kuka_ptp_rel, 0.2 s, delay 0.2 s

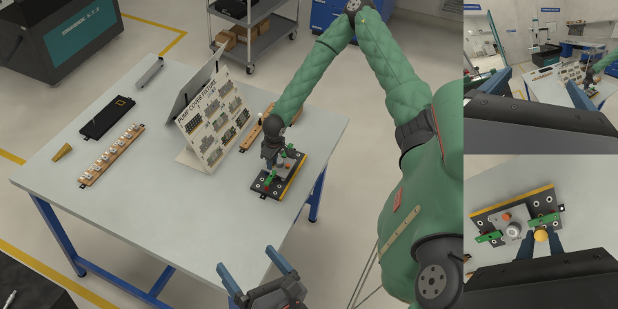R joints -53 111 19 127 -103 54 -101, 525 -442 139, 0 1 -100, 42 91 0, 27. L joints 30 45 22 142 -89 71 -8, 527 305 693, 65 -76 -7, -74 -61 -30, 110. Torso joints 887. Base. Camera 468 743 1491, 12 -66 -74, -99 -15 -3

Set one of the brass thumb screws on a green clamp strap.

R: PTP_REL {A1 0.42, A2 1.59, A3 -1.66, A4 -0.16, A5 0.01, A6 -1.85, A7 0.79}
R: GRIP(0.3)
L: PTP_REL {A1 0.13, A2 0.06, A3 -0.06, A4 -0.05, A5 0.02, A6 0.00, A7 0.06}
SET_torso({t1 -0.8})
